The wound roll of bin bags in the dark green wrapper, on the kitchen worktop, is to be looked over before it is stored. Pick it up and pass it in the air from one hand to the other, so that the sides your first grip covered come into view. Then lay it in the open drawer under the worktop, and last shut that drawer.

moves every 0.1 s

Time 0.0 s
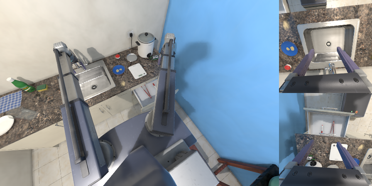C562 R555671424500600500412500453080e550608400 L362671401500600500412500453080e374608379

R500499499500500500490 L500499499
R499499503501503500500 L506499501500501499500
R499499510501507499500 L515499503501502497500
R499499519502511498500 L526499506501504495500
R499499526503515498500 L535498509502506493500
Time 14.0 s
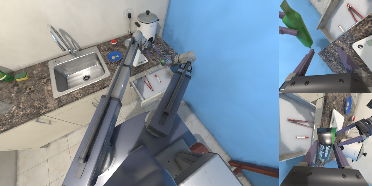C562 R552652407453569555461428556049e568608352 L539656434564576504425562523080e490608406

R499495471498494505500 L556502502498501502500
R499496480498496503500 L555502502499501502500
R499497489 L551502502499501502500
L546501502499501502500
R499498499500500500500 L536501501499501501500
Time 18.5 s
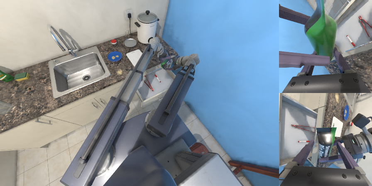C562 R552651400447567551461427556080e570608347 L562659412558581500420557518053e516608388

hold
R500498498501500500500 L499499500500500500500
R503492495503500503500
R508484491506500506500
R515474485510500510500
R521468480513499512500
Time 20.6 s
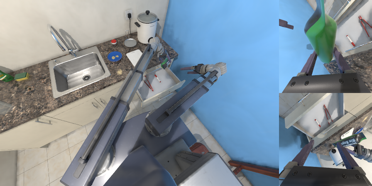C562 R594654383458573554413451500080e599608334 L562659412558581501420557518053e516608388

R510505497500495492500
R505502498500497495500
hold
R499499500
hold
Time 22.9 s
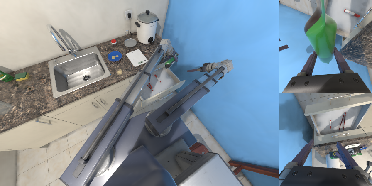C562 R613658388470579553406484470080e611608340 L580660420554582521431528567053e534608385

R519500507503492490500 L519498509515511507500
R516500506503493491500 L517498508514511507500
R514500505502494492500 L515498507512510507500
R511499504501495494500 L512498506509508506500
R508499503501496496500 L509498504507505505500
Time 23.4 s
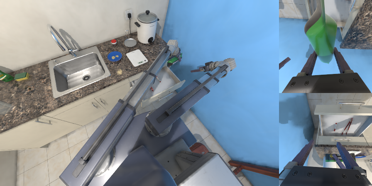C562 R621659391474581553409498459080e616608343 L589660424549582530443504582053e544608384

R504498501
R501499500500499499500 L500499500501501501500
R499498499
hold
hold
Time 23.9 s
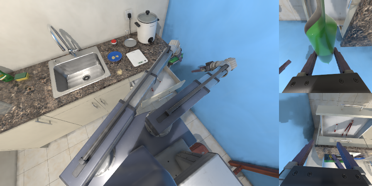C562 R622659391475581553410500457080e617608344 L590660424548582532445500583053e546608383

hold
R499498500
R499500500 L499500500
R499503500 L499503500
R499506500e500508500 L499507499e501508500
R499510500e500512500 L499510499e500512500
R499514500e500516500 L499514499e500516500
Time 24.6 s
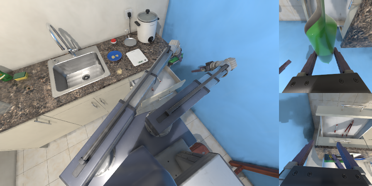C562 R622660391475581553410500457080e617609344 L590660424548582532445500583053e546609383

R499517499e500520500 L499518500e500520500
R499521499e500522500 L498521500e501522501
R499524499e500523501 L498524500e502523501
R499527500e499524503 L498527499e503524502
R499528500e499524503 L499529500e504524503
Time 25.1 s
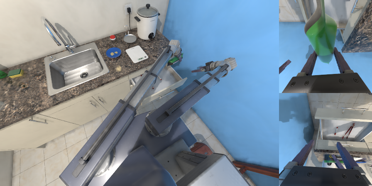C562 R622660391475582552410500457080e617608344 L590660424547582532444500583053e546608384

R499527500e499524502 L499528500e504524502
R499526500e500524501 L499527499e502524501
R499526500e500524501 L499527499e502524500
R499526500e500524501 L499526499e501524500
R499526499e500524500 L499526500e501524501
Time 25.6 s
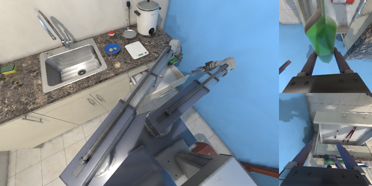C562 R623660391475582551410500457080e617608345 L590660424547583531444500583053e547608384

R499527499e500524501 L499527500e501524501
R499526499e500524501 L499527500e502524501
R499527500e500524501 L499527499e502524501
R499525500e500524500 L499525499e500524500
R499525500e500524500 L499525499e500524500
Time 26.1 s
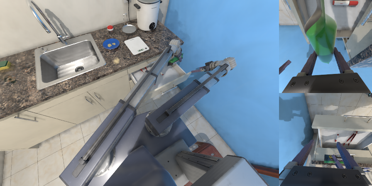C562 R622660391475582551410500457080e617608344 L590660424547583531445500583053e547608384

R499525500e500524500 L499526500e501524501
R499526500e500524501 L499527500e502524501
R499527500e500524501 L499527500e502524501
R499526499e500524500 L499526499e501524500
R499525499e500524500 L499525500e500524500
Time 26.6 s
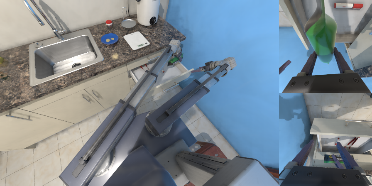C562 R622660391475582551410500457080e617608344 L590660424547583531444500583053e547608384

R499525499e500524500 L499526500e501524501
R500526500e500524501 L498527500e501524501
R500526500e500524501 L498527499e501524500
R499525500e500524501 L499526499e501524500
R499527500e499524501 L499527500e502524501
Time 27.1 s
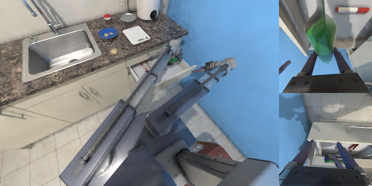C562 R622660391475582551410500457080e617608344 L590660424547583531444500583053e547608384

R499526500e500524501 L499527500e502524501
R499527500e500524501 L499527500e501524501
R499525499e500524500 L499525500e500524500
R499525499e500524500 L499525500e501524500
R500526500e500524500 L499526499e501524500
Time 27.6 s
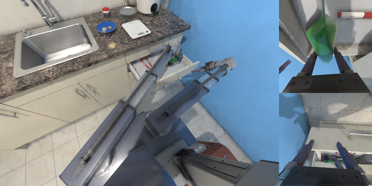C562 R622660391475582551410500457080e617608344 L590660425547583531444500583053e547608384

R500526500e500524501 L499527499e502524500
R499525500e500524500 L499526499e501524500
R499526499e500524500 L499527500e501524501
R499526500e500524500 L499526500e501524501
R500524500e501524500 L499524500e500524500
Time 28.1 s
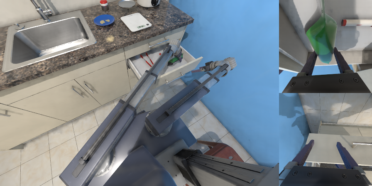C562 R622660391475582551410500457080e617608344 L590660424547583531445500583053e547608384

R499520500e501524498 L499520500e498524498
R499516499e501521497 L499517500e498521498
R499512499e500515499 L499512500e500515499
R500506500e500509500 L499507500e501509500
R500502500e500505500 Le500504500
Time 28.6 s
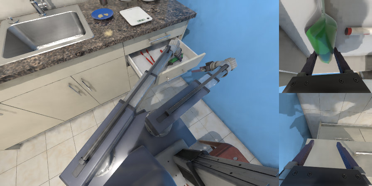C562 R622660391475581553410500457080e618609344 L590660424548582532445500583053e546609384

Re500502500
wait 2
R499499500 L499499499
R499500500 L499501499
R499501500 L500502500
L500501500
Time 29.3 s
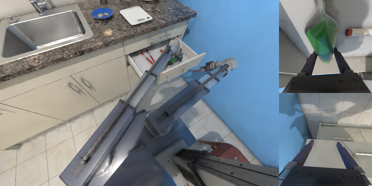C562 R623659391475581553410500457080e618608344 L591659425548582532444500583053e547608384

hold
hold
L499500501500500500528
hold
hold
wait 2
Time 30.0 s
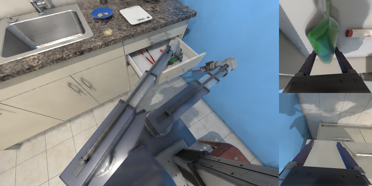C562 R623660391475581553410500457080e618608344 L590660424548582532444500583065e546608383

L500498500
hold
hold
hold
hold
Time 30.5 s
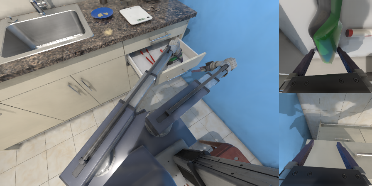C562 R623659391475581553410500457080e618608344 L590660424548582532444500583080e546608384

hold
hold
hold
L498498500
hold
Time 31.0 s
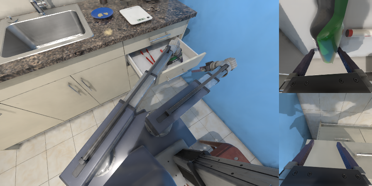C562 R623659391475581553410500457080e618608344 L590660424548582532444500583080e546608383

hold
hold
hold
R499497500 L500497500
R499492500e500494500 L500492500e501494500
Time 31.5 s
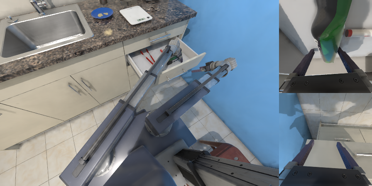C562 R622660391475581553410500457080e618608344 L590660424548582532444500583080e546608383

R500484500e500486500 L500484499e501486500
R500475500e501479498 L499475499e499479499
R499469499e501476497 L499469500e498476498
R499466499e501475496 L499467500e497475498
R499469500e501476498 L499469500e498476499
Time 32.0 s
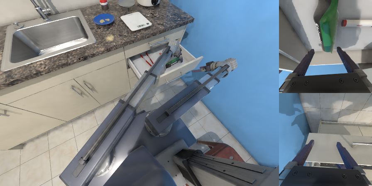C562 R623659391474580554410500457080e618609343 L590659424549581533444500583080e545609383

R499473501e500476501 L499473500e501476501
R499480501e499479503 L499480500e503479503
hold
hold
L500499500
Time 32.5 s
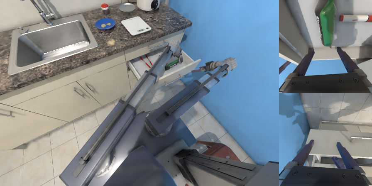C562 R622660391475581553410500457080e618608344 L590660424548582532444500583080e546608383

hold
hold
L488498494
L476497488500500499500
R499497499 L462495481501499498500
L454493478503499497500
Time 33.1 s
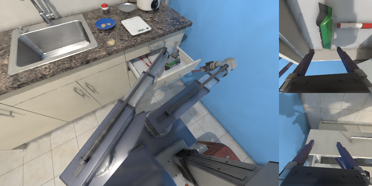C562 R622659391475581553410500457080e618608344 L582659420549581533444500583080e538608379

L450491475504499496500
L448489475504499494500
L450487475504499493500
L450487476504499493500
L450487476505499494500
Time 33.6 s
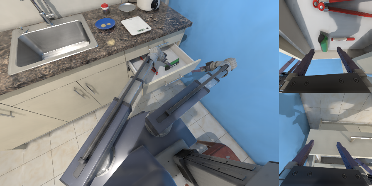C562 R622659391475581553410500457080e618608344 L557654409556573539443500582080e511608362

L450487475505499494500
L450487475504499494500
L450489475503499495500
L450492476502499496500
L449494475502499498500
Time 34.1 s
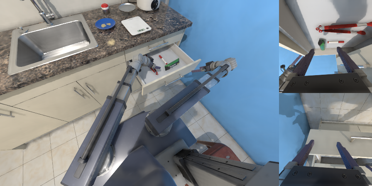C562 R623659391475581553410500457080e618608344 L535649398561565544441500581080e485608345

L448497475
R499498501 L448498474500499500500
R497498505 L448499475
R494498510 L448499474500499500500
R491498516 L447500474
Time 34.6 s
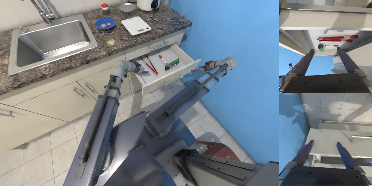C562 R622659393475581553410500457080e617608345 L506648384562564546440500580080e464608330

R489499520 L449500474500499500500
R487499522 L452500477
R487499523 L457500479500499500500
R485498525 L465500483
R482498531 L476501488500499500500
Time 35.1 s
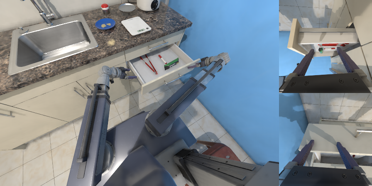C562 R616659404475582552410500457080e613608355 L484648373561564547439500579080e446608319

R479498538 L486501494
R476498542
R475498545
R475498545
R475498544
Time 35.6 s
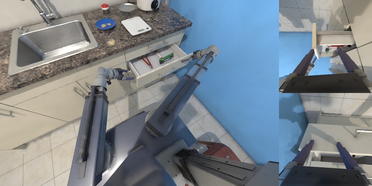C562 R607659421475581552410500457080e605608372 L481648371560564547439500579080e444608317

R476498544
R476498543
R475498544
R475498544
R476498543
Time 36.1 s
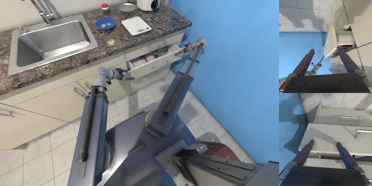C562 R595659445475582552410500457080e597608391 L481649371560564547439500579080e444608317

R478498539
R481498535
R484498528
R487498523
R489498519
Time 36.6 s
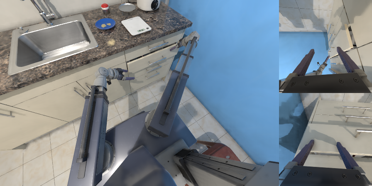C562 R586659461475581552410500457080e590608406 L481649371560564547439500579080e444608317

R491498516
R492498513
R494498511
R496498507
R497498505
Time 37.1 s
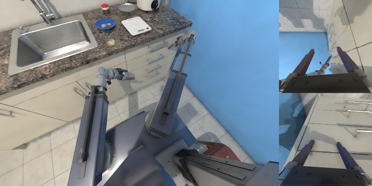C562 R583659467475582552410500456080e588608412 L481649371560564547439500579080e444608317

R497498505 L499500500
R497498505501501500500
hold
hold
hold
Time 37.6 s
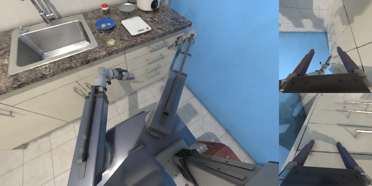C562 R583659467474581552410500456080e588608412 L481648372560564547439500579080e444608317

hold
hold
hold
hold
hold
hold
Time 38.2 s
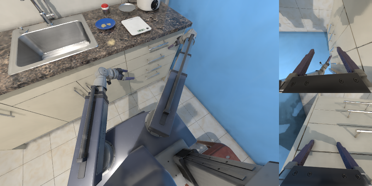C562 R583659467474581552410500455080e588608412 L481648372560564547439500579080e444608317

hold
R503498495
R509498483
R518498466
R523498456 L500499499500500500500
R524498455
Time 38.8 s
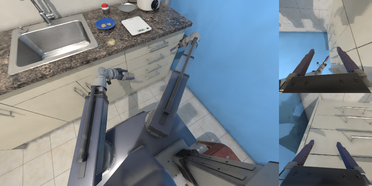C562 R589659456475581553410500457080e592608401 L481649371560564547439500579080e444608317

R521498460 L499499500
R516499468
R512499477
R507499487
hold
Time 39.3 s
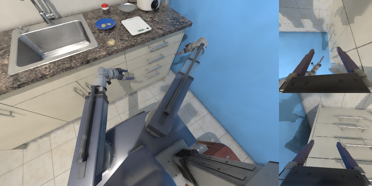C562 R596659442475581553410500457080e598608388 L481649372560564547439500579080e444608317

hold
hold
L500499499
hold
hold
L499499500
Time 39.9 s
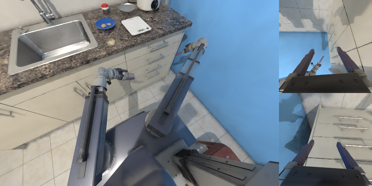C562 R596659441475581553410500457080e598608388 L481649371560564547438500579080e444608317

hold
hold
hold
hold
hold
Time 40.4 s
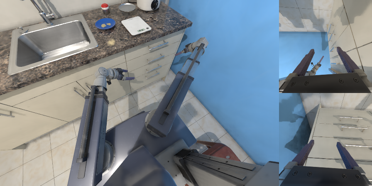C562 R596659442475581553410500457080e598608388 L481649371560564547438500579080e444608317

done
